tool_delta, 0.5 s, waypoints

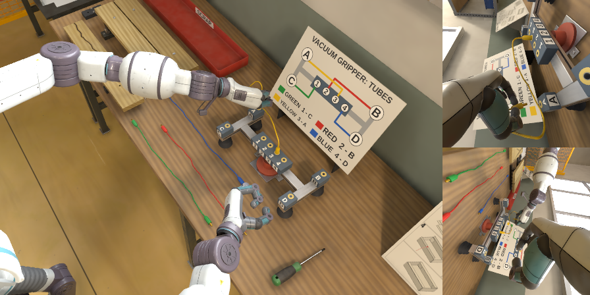R 124 996 495, 84 41 36, -36 -8 93, 9, tips 24 37 134, 26 79 135, 9 54 93. L 144 1057 947, 51 54 67, -83 13 54, 0, tips 25 -43 133, 29 -70 136, 9 -56 78. Camera 1229, 0 83 56, 100 0 0

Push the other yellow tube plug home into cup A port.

R500499500500500500501i500500500m500499500 L521503513500499500500t503493497i500507497m500500500
